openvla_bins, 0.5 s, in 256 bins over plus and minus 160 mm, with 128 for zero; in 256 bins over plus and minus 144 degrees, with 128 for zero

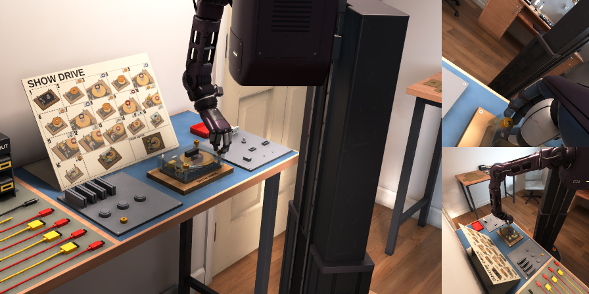R -3 6 1626, -5 91 41, 64 35 -68, 9, tips 11 26 105, 20 48 106, 6 47 106, -8 34 50, -18 34 45. Base. Camera 754, 6 -91 -41

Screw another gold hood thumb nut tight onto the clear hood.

126 128 127 125 179 152 0 129 129 128 128 128 128 128 128 128 128 128 128 128 128 128 128 128 128
